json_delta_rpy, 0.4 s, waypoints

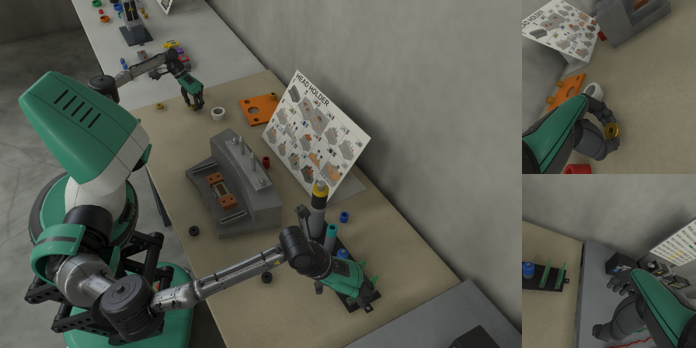R 703 -283 301, 0 1 -100, 100 3 0, 70, tips 15 4 125, 21 89 126, 4 89 125, -13 90 122, -28 92 108. L 214 692 19, 0 0 -100, -86 52 0, 23, tips 15 -27 124, 24 -64 126, 6 -65 125, -9 -40 59, -21 -40 54. Base. Camera 552 -735 1168, -3 67 -74, 100 3 -1

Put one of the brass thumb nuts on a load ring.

{"right": {"position": {"x": 0.1, "y": -0.2, "z": -0.1}, "thumb": {"thumb_x": 0.1, "thumb_y": -0.7, "thumb_z": -0.1}, "index": {"index_x": 0.0, "index_y": 0.3, "index_z": 0.0}, "middle": {"middle_x": 0.0, "middle_y": 0.4, "middle_z": -0.2}, "ring": {"ring_x": 0.1, "ring_y": -0.5, "ring_z": -0.1}, "little": {"little_x": 0.1, "little_y": 0.0, "little_z": 0.0}}, "left": {"position": {"x": 0.7, "y": -3.7, "z": 19.2}, "grip": 0.08, "thumb": {"thumb_x": 3.1, "thumb_y": -31.0, "thumb_z": -12.0}, "index": {"index_x": -3.0, "index_y": 16.0, "index_z": -6.0}, "middle": {"middle_x": -0.7, "middle_y": 16.8, "middle_z": -7.3}, "ring": {"ring_x": -1.0, "ring_y": -1.0, "ring_z": -2.9}, "little": {"little_x": -0.1, "little_y": -1.4, "little_z": -2.7}}, "base": {"forward": -0.1, "left": 0.0, "turn_left": 0.0}}
